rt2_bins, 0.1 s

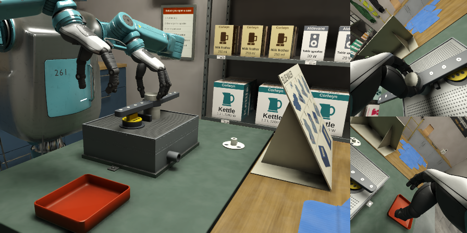R 457 -212 233, 0 0 -100, 100 1 0, 71, tips 15 4 124, 23 90 126, 6 90 125. L 454 29 174, 0 0 -100, -97 -23 0, 37, tips 16 -20 124, 24 -72 126, 6 -73 125. Base. Camera 932 -725 348, -45 85 -26, 88 47 3

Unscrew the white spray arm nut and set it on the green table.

0 128 128 128 128 128 128 66 128 128 128 128 128 128 128 128 128 128 128 129 128 127 132 193 127 138 130 129 122 130 128 123 130 128 128 128
